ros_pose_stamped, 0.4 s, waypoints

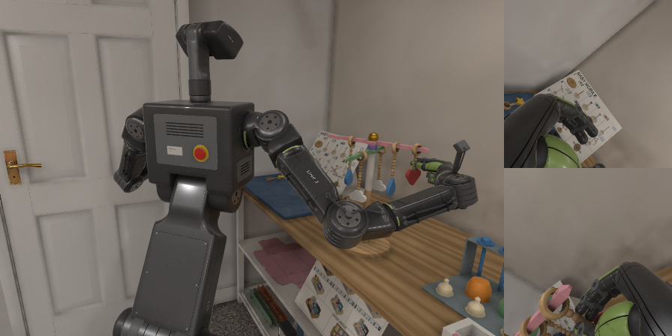R 254 -605 1130, 65 76 -1, 76 -65 -4, 5, tips 15 36 125, 23 56 125, 6 56 125, -10 43 56, -22 42 51. L 514 106 1125, 13 -99 0, -99 -13 -2, 30, tips 15 -24 125, 24 -70 125, 7 -69 125, -10 -40 66, -22 -39 59. Base. Camera -833 -509 1383, 89 36 -27, 38 -93 0
right_pose: {position: {x: 0.2537, y: -0.6049, z: 1.1303}, orientation: {x: -0.652, y: -0.285, z: -0.633, w: 0.305}}
right_gripper: {position: 0.0052}
right_thumb: {thumb_x: 0.0146, thumb_y: 0.0357, thumb_z: 0.1246}
right_index: {index_x: 0.0230, index_y: 0.0557, index_z: 0.1251}
right_middle: {middle_x: 0.0061, middle_y: 0.0560, middle_z: 0.1250}
right_ring: {ring_x: -0.0101, ring_y: 0.0435, ring_z: 0.0557}
right_little: {little_x: -0.0218, little_y: 0.0418, little_z: 0.0507}
left_pose: {position: {x: 0.5144, y: 0.1059, z: 1.1248}, orientation: {x: 0.526, y: -0.471, z: 0.538, w: 0.459}}
left_gripper: {position: 0.0304}
left_thumb: {thumb_x: 0.0152, thumb_y: -0.0242, thumb_z: 0.1248}
left_index: {index_x: 0.0242, index_y: -0.0697, index_z: 0.1254}
left_middle: {middle_x: 0.0065, middle_y: -0.0695, middle_z: 0.1253}
left_ring: {ring_x: -0.0100, ring_y: -0.0402, ring_z: 0.0661}
left_little: {little_x: -0.0216, little_y: -0.0389, little_z: 0.0594}
base: {forward: 0.0000, left: 0.0000, turn_left: 0.000}

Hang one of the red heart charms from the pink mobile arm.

right_pose: {position: {x: 0.2549, y: -0.6013, z: 1.1258}, orientation: {x: -0.652, y: -0.285, z: -0.633, w: 0.305}}
right_gripper: {position: 0.0000}
right_thumb: {thumb_x: 0.0158, thumb_y: 0.0459, thumb_z: 0.1219}
right_index: {index_x: 0.0220, index_y: 0.0502, index_z: 0.1231}
right_middle: {middle_x: 0.0058, middle_y: 0.0505, middle_z: 0.1225}
right_ring: {ring_x: -0.0102, ring_y: 0.0437, ring_z: 0.0556}
right_little: {little_x: -0.0214, little_y: 0.0418, little_z: 0.0507}
left_pose: {position: {x: 0.5139, y: 0.1055, z: 1.1252}, orientation: {x: 0.526, y: -0.471, z: 0.538, w: 0.460}}
left_thumb: {thumb_x: 0.0152, thumb_y: -0.0243, thumb_z: 0.1248}
left_index: {index_x: 0.0241, index_y: -0.0705, index_z: 0.1254}
left_middle: {middle_x: 0.0065, middle_y: -0.0702, middle_z: 0.1254}
left_little: {little_x: -0.0213, little_y: -0.0389, little_z: 0.0594}
base: {forward: 0.0001, left: 0.0002, turn_left: 0.001}
